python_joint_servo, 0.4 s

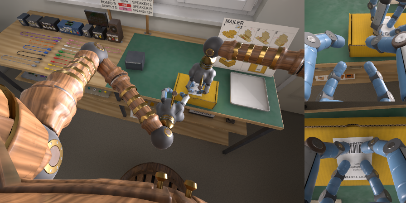R joints 34 85 -105 102 82 -76 28, 654 -92 854, 1 0 -100, 74 67 1, 36, tips 0 -28 179, 28 0 179, 0 28 179, -28 0 178. L joints 21 73 -130 138 -8 -115 -109, 523 14 903, 91 -5 -42, 26 -72 64, 60, tips 0 40 179, 40 0 179, 0 -40 179, -40 0 179. Torso joints 310. Base. Camera 102 17 1539, 50 14 -86, 26 -97 0
right.servo_j([0.587, 1.490, -1.829, 1.782, 1.426, -1.332, 0.490])
right.gripper.move(0.036)
right.move_thumb(0.000, -0.028, 0.179)
right.move_index(0.028, 0.000, 0.179)
right.move_middle(0.000, 0.028, 0.179)
right.move_ring(-0.028, 0.000, 0.178)
left.servo_j([0.375, 1.267, -2.273, 2.412, -0.143, -2.008, -1.899])
left.gripper.move(0.060)
left.move_thumb(0.000, 0.040, 0.179)
left.move_index(0.040, 0.000, 0.179)
left.move_middle(0.000, -0.040, 0.179)
left.move_ring(-0.040, 0.000, 0.179)
torso.move(0.310)
base.move(0.000, 0.000, 0.000)

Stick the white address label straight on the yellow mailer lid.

right.servo_j([0.708, 1.530, -1.775, 1.873, 1.489, -1.329, 0.442])
right.gripper.move(0.071)
right.move_thumb(0.000, -0.044, 0.179)
right.move_index(0.045, 0.000, 0.179)
right.move_middle(0.000, 0.045, 0.179)
right.move_ring(-0.045, 0.000, 0.179)
left.servo_j([0.373, 1.266, -2.273, 2.412, -0.144, -2.011, -1.899])
